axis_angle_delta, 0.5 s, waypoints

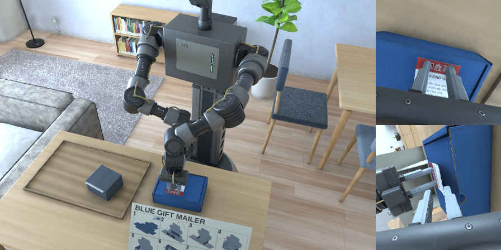R 518 101 105, 91 19 -38, -37 -8 -93, 21. L 622 122 86, 5 1 -100, 21 -98 0, 29. Base. Camera 1321 496 1227, -66 -30 -69, -42 91 1

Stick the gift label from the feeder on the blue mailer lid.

right position: -3.1 -1.3 -3.9; rotation: -0.52 -0.84 0.15 0.5; gripper: 0.0
left position: 0.0 0.0 -0.4; rotation: 0.52 -0.81 -0.27 0.1; gripper: 2.9
